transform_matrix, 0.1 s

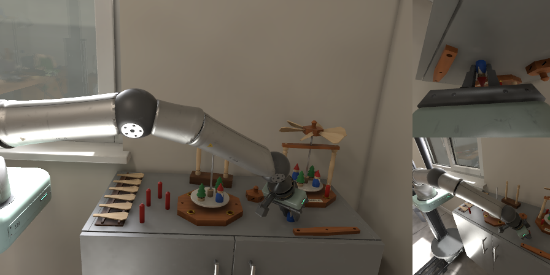R 826 142 21, 42 42 -81, -71 71 0, 23. Camera 522 -693 492, 5 96 -29, 100 -4 5
matrix: -0.573 -0.706 0.416 0.826 -0.570 0.708 0.418 0.142 -0.589 0.002 -0.808 0.021; gripper: 0.023

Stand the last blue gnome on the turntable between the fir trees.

matrix: -0.573 -0.706 0.416 0.826 -0.570 0.708 0.418 0.142 -0.590 0.002 -0.808 0.030; gripper: 0.000
